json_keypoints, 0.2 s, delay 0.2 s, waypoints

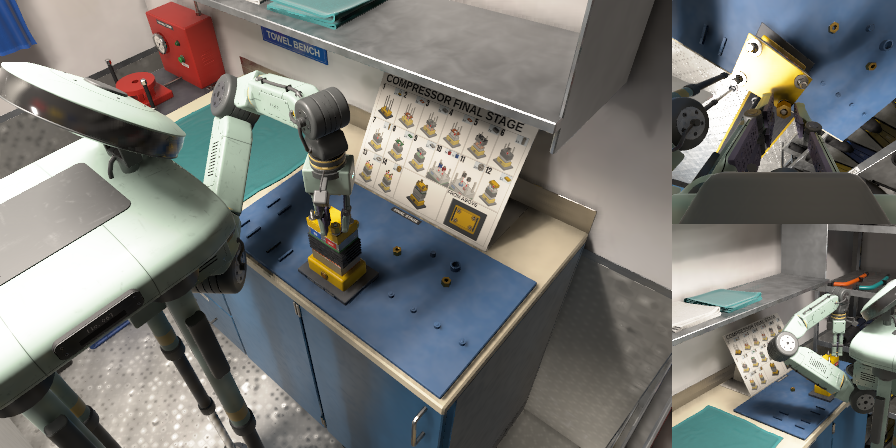R 421 -165 214, 0 0 -100, 55 -83 0, 26. Base. Camera -50 -705 912, 47 54 -70, 69 -72 -9
{"arm": {"points": [421.2, -165.0, 334.2, 408.3, -145.5, 214.3, 433.7, -183.6, 214.1]}, "base": [0.0, 0.0, 0.000]}

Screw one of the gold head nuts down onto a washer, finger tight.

{"arm": {"points": [421.0, -165.6, 334.4, 413.0, -153.1, 214.4, 428.9, -177.1, 214.3]}, "base": [0.0, -0.1, 0.000]}
